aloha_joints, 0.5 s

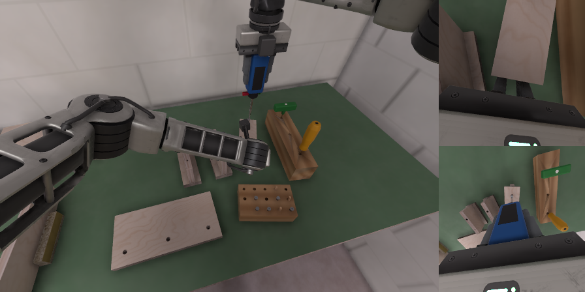R joints 103 11 -105 52 -73 88 31, 575 -92 272, 1 0 -100, 16 -99 0, 42. L joints 73 -3 -112 77 -141 65 97, 487 -84 37, 57 -6 -82, -9 -100 0, 17. Torso joints 467. Base. Head 0 50. Camera 116 1 536, 64 0 -77, 1 -100 0
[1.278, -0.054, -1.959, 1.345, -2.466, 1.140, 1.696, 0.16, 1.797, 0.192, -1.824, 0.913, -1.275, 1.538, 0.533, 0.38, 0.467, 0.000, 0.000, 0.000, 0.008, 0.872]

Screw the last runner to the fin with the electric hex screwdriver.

[1.278, -0.056, -1.959, 1.341, -2.464, 1.140, 1.694, 0.00, 1.765, 0.190, -1.834, 0.910, -1.285, 1.511, 0.536, 0.29, 0.467, 0.000, 0.000, 0.000, 0.010, 0.872]
